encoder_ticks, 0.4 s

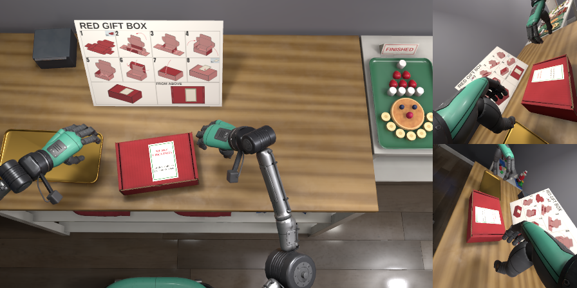R joints 68 50 -36 85 90 -88 -38, 558 -253 1027, 1 0 -100, 44 90 0, 51, tips 15 14 124, 21 79 125, 4 80 125, -13 80 121, -27 82 109. L joints 69 54 -54 111 70 -51 10, 560 99 1033, 26 -23 -94, -69 63 -35, 50, tips 15 -14 124, 21 -79 125, 4 -79 125, -12 -80 121, -27 -82 109. Torso joints 241. Base. Camera 203 -249 2164, 31 -1 -95, 0 -100 0
2825,2616,1635,3017,3077,1048,1617,51,15,14,124,21,79,125,4,80,125,-13,80,121,-27,82,109,2838,2662,1439,3314,2844,1465,2163,50,15,-14,124,21,-79,125,4,-79,125,-12,-80,121,-27,-82,109,241,0,0,2048

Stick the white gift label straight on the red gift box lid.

2826,2615,1634,3015,3076,1048,1617,51,15,14,124,21,80,125,4,80,126,-13,79,121,-27,82,109,2837,2665,1440,3319,2843,1464,2166,50,15,-14,124,21,-79,125,4,-80,125,-12,-80,121,-27,-82,109,241,0,0,2048
